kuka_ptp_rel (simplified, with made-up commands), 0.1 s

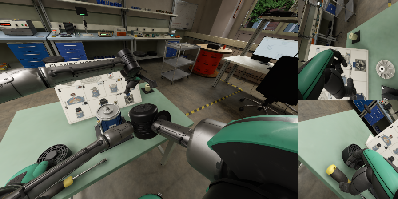R joints 73 -3 -90 105 28 -105 88, 353 161 61, 2 -9 -100, 99 16 1, 48, tips 15 15 124, 21 78 125, 4 78 125, -13 79 121, -27 81 109. L joints 107 -11 -95 67 65 -62 24, 543 -225 193, 32 22 -92, -58 82 0, 19, tips 16 -23 106, 17 -71 108, 7 -43 74, -10 -40 66, -22 -39 60. Torso joints 229. Base. Head -33 32. Camera 138 -49 491, 62 -47 -63, -55 -83 8

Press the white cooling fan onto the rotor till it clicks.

R: PTP_REL {A1 -0.01, A2 -0.01, A3 0.00, A4 -0.12, A5 0.02, A6 0.10, A7 -0.06}
R: GRIP(48.2)
L: PTP_REL {A1 -1.99, A2 -1.57, A3 -1.69, A4 -1.59, A5 -2.47, A6 0.28, A7 3.01}
L: GRIP(18.9)
